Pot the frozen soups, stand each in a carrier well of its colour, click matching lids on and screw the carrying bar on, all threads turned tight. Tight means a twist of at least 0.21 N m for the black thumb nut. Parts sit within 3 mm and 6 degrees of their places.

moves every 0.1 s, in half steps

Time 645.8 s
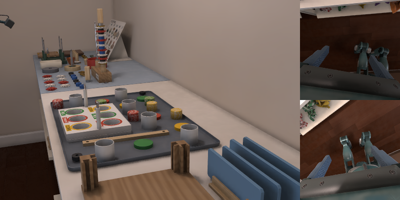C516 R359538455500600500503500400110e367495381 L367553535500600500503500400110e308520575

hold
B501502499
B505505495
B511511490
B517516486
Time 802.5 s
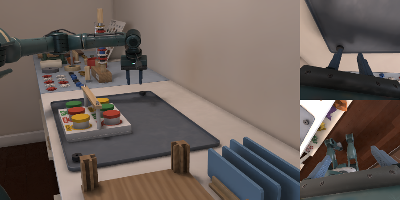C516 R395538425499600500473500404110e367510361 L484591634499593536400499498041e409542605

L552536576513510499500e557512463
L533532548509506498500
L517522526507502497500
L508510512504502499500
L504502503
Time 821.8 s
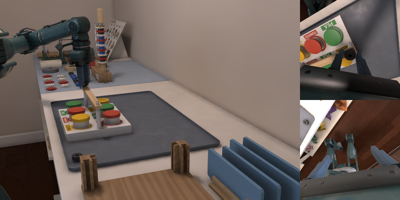C516 R395538425499600500473500404110e368511361 L436578579501600501531499595038e374542615

hold
hold
L500500500500480500500
L500500500500436500500
L500500500500398500500e500504500
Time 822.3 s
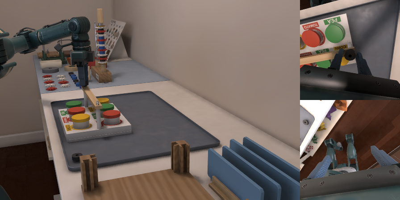C516 R395538425499600500473500404110e368511361 L436578579500600501500499600036e374541615

L500500500498386498500
L502500500498384498500
L500500500500384500500
L500500500500382500500e504502499
L500502500500382500500
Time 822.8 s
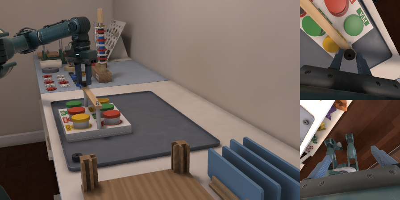C516 R395538425499600500473500404110e368511361 L436578579500600501410500544036e374541615

L500500502500384500500
L500500500500384498500
L500500500500384498500e500500498
L500500500500382500500
L500500500498382500500
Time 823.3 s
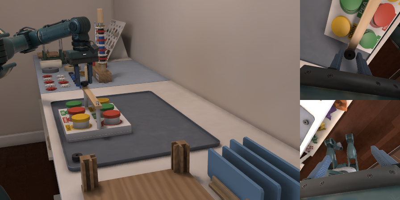C516 R395538425499600500473499404110e368511361 L436578579500600501420501440036e374541615

L500500500500382498500e500502498
L500500500500384498500
L500500500500384500500
L500500500498382500500
L500500500500384498500e498502498
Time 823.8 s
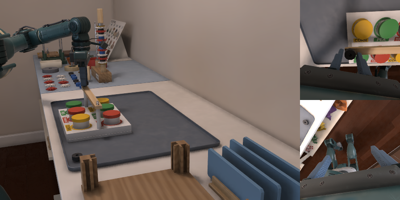C516 R395538425499600500473500404110e368511361 L436578579500600501518501402036e373540615

L500500500500384498500
L500500498498384498500
L500500500498384500500
L500500500500384500500e500500500
L500500500500382500500
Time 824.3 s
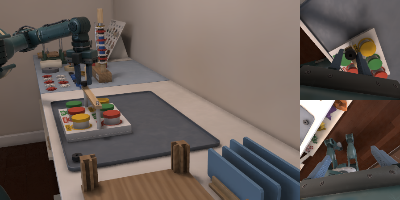C516 R395538425499600500473500404110e368511361 L436578579500600501596500471036e373539615

L500500500500384498500e500500502
L500500500500384498500
L500500500498384500500e500500502
L500500500498400500483
L500500500500448500500
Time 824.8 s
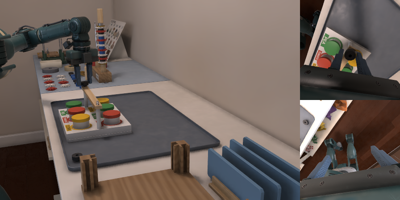C516 R395538425499600500473500404110e368511361 L436578579500600501577499564030e373539615

L500500500500484500500
hold
L498500500500520500500
L498500500502564500500
L498500500502602500500e502504500
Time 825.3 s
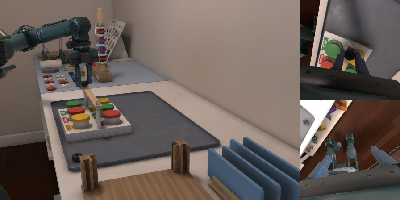C516 R395538425499600500473499404110e368511361 L436578580501600501592499539028e373539615

L498500500500616502500
L498500500500618502500
Re500500498 L498500500500618502500e500506500
L496500499502618502500
L496500499502618502500
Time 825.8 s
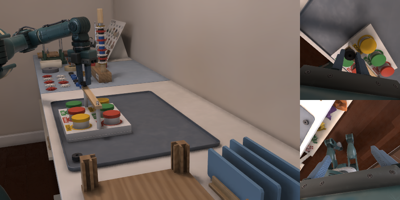C516 R395538425499600500473500404110e368511361 L437578579501600501577500436028e373540615

L496500499502618502500
Re502500500 L496500499502618502500e504506501
Re496494499 L496500499502620502500
L496500501504620503500
L496500501504618503500
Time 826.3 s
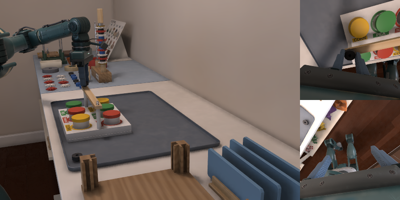C516 R395538425499600500473499404110e368510361 L437578579501600500477501403028e373540615

L496500501504616503500e504504499
L498500502502616502500
L498500502502618502500
L498500502502618502500e500502500
L498500502502618502500
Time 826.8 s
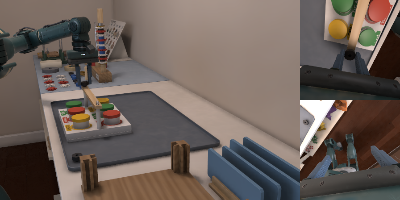C516 R395538425499600500473500404110e368510361 L436578579501600500403501476028e374541615

L498500502502618500500
L498500502502620500500e500504498
L498500502502618502500
L498500502502616502500
L498500502502616500500e502504498
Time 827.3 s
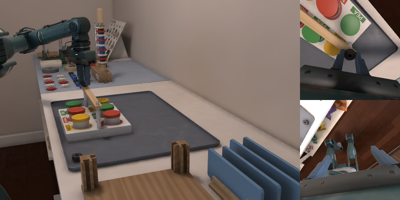C516 R395538425499600500473499404110e368510361 L436578579501600500436500577028e373541615

L498500502502616500500
L498500502502618502500
L498500500504618503500e506502499
L498500500502598500500
L498500500502554500500
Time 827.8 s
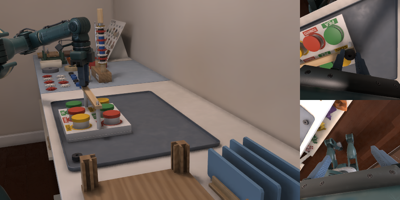C516 R395538425499600500473499404110e368510361 L436579579501600501528499596028e374542615

hold
hold
L498500500500500500510
L498500500500500500508
hold
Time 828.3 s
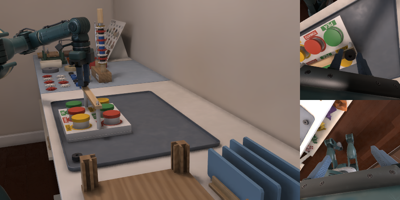C516 R395538425499600500473500404110e368510361 L436579579500600501531499595036e374542615

hold
L502500500502496500500
L502500500500460500500
L500500500500414500500
L500500500500390498500e498502500
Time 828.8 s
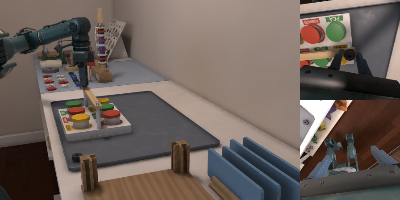C516 R395538425499600500473500404110e368510361 L436579579500600501490499599036e374541615

L500500500500382498500
L500500500500382500500
L500500500500384500500e498500502
L500500500500382498500
L500500502500382498500
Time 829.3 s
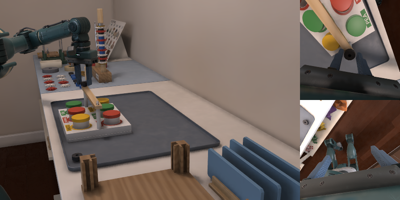C516 R395538425499600500473499404110e368510361 L436578579501600502406500535036e374541615

L500502500498384500500e498502500
L500500500498384498500
L500500500500382498500
L500500500500384500500
L500500500498384500500e500502498
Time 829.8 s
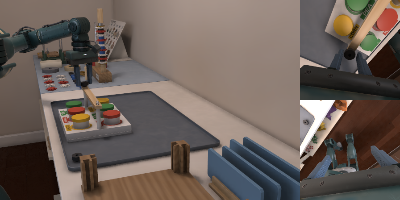C516 R395538425499600500473500404110e368510361 L436579579500600501427501432036e373540615

L500500500500384500500
L500500500500382500500
L500500498500384498500e500500500
L500500500500384498500
L500500500498384500500
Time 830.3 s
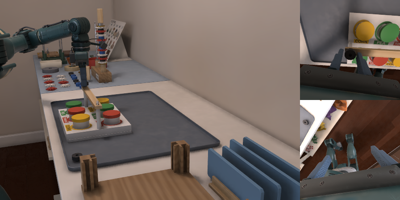C516 R395538425499600500473500404110e368510361 L436579579500600501527501404036e373540615

L500500500498382500500e498500498
L500500500500382498500
L500500500500384498500
L500500500500384500500e498500498
L500500500500382500500
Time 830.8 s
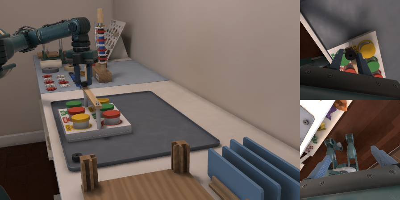C516 R395538425499600500473500404110e368510361 L436579579500600501598500481036e373540615

L502500500500384498500
L500500500500382498500e498498502
L498500500498386500483
L500500500498424500500
L500500500500470500500
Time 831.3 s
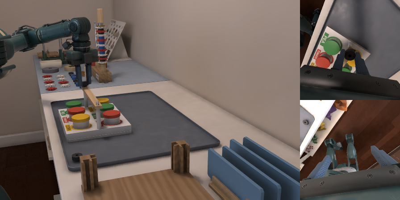C516 R395538425499600500473500404110e368510361 L436579579500600501576499565027e373539615

hold
L498500500500504500500
L498500500500540500491
L498500500502586500500e502506500
L498500500502612500500
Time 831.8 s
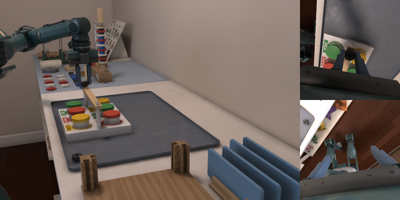C516 R395538425499600500473499404110e368511361 L436579579501600501596499529027e373539615

L498500500502618502500
Re500500498 L498500500502620502500e500504500
L498500500502620502500
L496500499502618502500
Re500500498 L496500499502618502500e502504500
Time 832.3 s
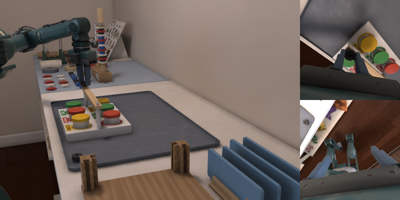C516 R395538425499600500473499404110e368511361 L436579579501600501569500428027e373540615

L496500499502618502500
L496500501502618502500
L496500501504620503500e500504500
L496500501504620503500
L496500501504618501500
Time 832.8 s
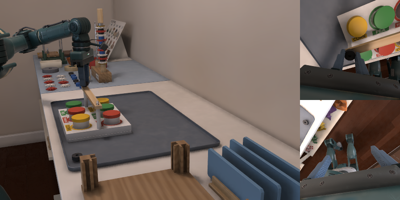C516 R395538425499600500473500404110e368511361 L436579579501600500467500406027e373540615

L498500502504620501500e502504498
L498500502504620501500
L498500502504618501500
L498500502504618501500
L498500502502620500500e502504498
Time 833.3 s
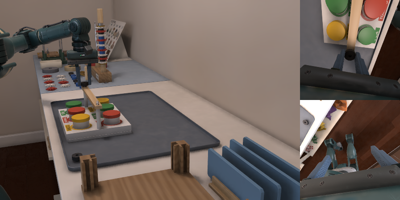C516 R395538425499600500473500404110e368511361 L436579579501600500401501488027e373540615

L498500502502618500500
L498500502502618500500
L498500502502618500500e500504498
L498500502502618500500
L498500502504620501500
